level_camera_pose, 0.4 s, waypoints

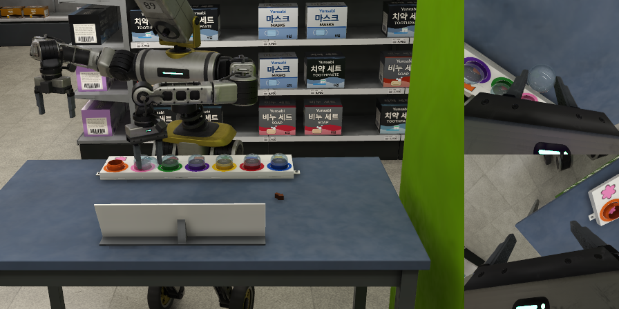R -595 606 1875, 0 100 0, 94 0 -35, 110. L -260 681 1610, 1 100 0, -90 1 -45, 53. Base. Camera 779, -1 38 92, 100 2 0
R351651719500600500594500465110 L435670652501600500410501455053 B500500500

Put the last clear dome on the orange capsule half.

L409671679501600500410501456049
